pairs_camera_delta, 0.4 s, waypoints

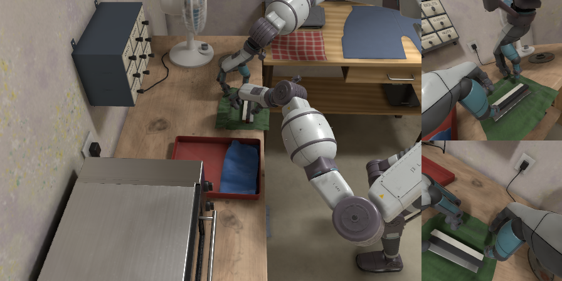R 99 -214 1513, 12 72 68, -99 1 17, 43, tips 21 26 153, 30 90 155, 6 90 155. L 136 -127 1422, -11 40 91, 88 46 -9, 43, tips 21 -26 153, 30 -90 154, 6 -90 154. Base. Camera 1855, -4 -67 -74

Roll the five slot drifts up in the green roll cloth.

R: position x=+20 y=+5 z=-12 rotation rx=-2.2 ry=-14.2 rz=+0.3 grip=-1 thumb thumb_x=+0 thumb_y=+0 thumb_z=+0 index index_x=+0 index_y=+0 index_z=+0 | L: position x=+11 y=+2 z=+1 rotation rx=+1.2 ry=-3.1 rz=+2.7 grip=-1 thumb thumb_x=+0 thumb_y=+0 thumb_z=+0 index index_x=+0 index_y=+0 index_z=+0 middle middle_x=+0 middle_y=+0 middle_z=+0 | base forward=+0 left=+0 turn_left=+0.0
